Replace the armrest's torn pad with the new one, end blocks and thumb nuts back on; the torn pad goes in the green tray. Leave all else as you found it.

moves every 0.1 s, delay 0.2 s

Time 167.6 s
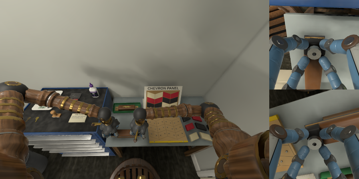C547 R505696319500600500442500581038t500471679i529500679m500529679r471500678e609623324 L453696318500600499420501560038t500529679i529500679m500471679r471500679e359581317

R500499499500449500500 L501500499500449501500
R501499499499448500500e489460524 L501500499500449501500
R501499499499448500500 L501500499501448501500
R500499500499449501500 L501499499501448501500
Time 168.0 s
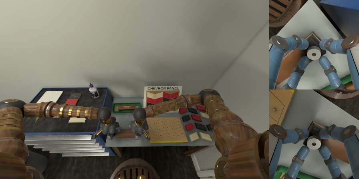C547 R505697319501600501400500504038t500471679i529500679m500529679r471500679e604601338 L453697318501600499403500475038t500529679i529500679m500471679r471500679e353603301

R501499499499449500500e484462517 L501499498500449501500e503538473
R501499499500449500500 L501500499500449500500
R500499499500448500500 L500500499500448500500
R501500499500448500500e478462514 L500500499500448501500
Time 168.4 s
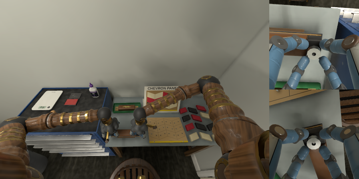C547 R506697319500600500421500439038t500471679i529500679m500529679r471500679e599589345 L453696318501600499442500418038t500529679i529500679m500471679r471500679e353616291

R501499500499449500500 L501500499500449501500
R501499500499449500500 L501500499500449501500
R501499499500449500500 L501500499500449501500
R501499498500448500500 L501499499501449502500e526536471
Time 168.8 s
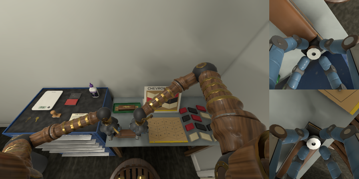C547 R506697319501600500489500401038t500471679i529500679m500529679r471500679e588573351 L453697318501600499519499402038t500529679i529500679m500471679r471500679e358634276

R501499499499448500500 L501499499501448502500
R501499500499452500500e471470503 L501500499500452501500
R501499499500471501500 L501500499500471501500
R500499499500491501500 L501499499500491501500
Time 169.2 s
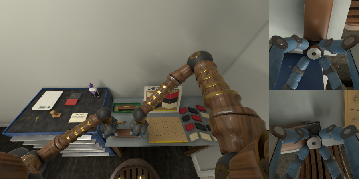C547 R506697319501600500564500423038t500471679i529500679m500529679r471500679e576559354 L453697318501600499584499445038t500529679i529500679m500471679r471500679e369651261

L502499499
L502500499
hold
hold
